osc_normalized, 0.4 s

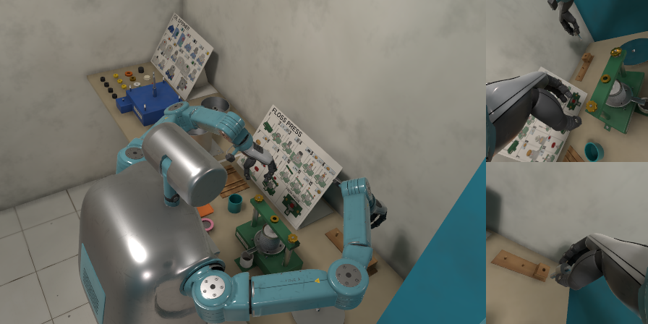R 663 -202 253, 0 0 -100, 97 -25 0, 21, tips 15 28 124, 24 62 125, 6 65 125. L 458 111 277, 0 0 -100, -88 48 0, 44, tips 16 -17 124, 24 -76 126, 6 -76 125. Base. Camera -200 -653 1264, 45 58 -68, 84 -53 10

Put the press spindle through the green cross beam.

[-0.469, 0.174, 0.323, 0.000, 0.000, 0.000, 0.87, 0.000, 0.000, 0.000, 0.000, 0.000, 0.000, 0.000, 0.000, 0.000, 0.000, 0.000, 0.000, 0.000, 0.000, 0.000, 0.08, 0.000, 0.000, 0.000, 0.000, 0.000, 0.000, 0.000, 0.000, 0.000, 0.000, 0.000, 0.000]
